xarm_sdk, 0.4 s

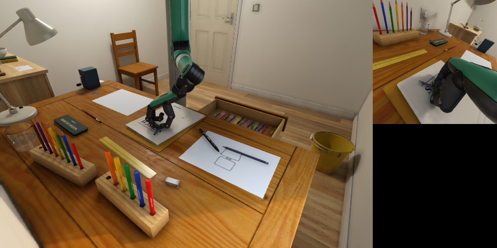R 494 -132 117, 23 -10 -97, -38 -93 0, 0, tips 24 46 133, 28 66 135, 9 54 87. Camera 1203 -103 580, -84 10 -53, 12 99 0
arm.set_servo_cartesian([493.8, -132.1, 117.3, 179.8, -14.2, -22.0])
arm.set_gripper_position(0)
arm.move_thumb(24.3, 45.9, 132.7)
arm.move_index(27.6, 66.4, 135.4)
arm.move_middle(9.0, 54.3, 87.5)

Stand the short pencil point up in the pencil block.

arm.set_servo_cartesian([492.5, -134.8, 122.5, 179.8, -14.2, -20.8])
arm.set_gripper_position(1)
arm.move_thumb(24.7, 53.0, 130.3)
arm.move_index(28.6, 59.8, 132.0)
arm.move_middle(8.9, 54.3, 84.0)
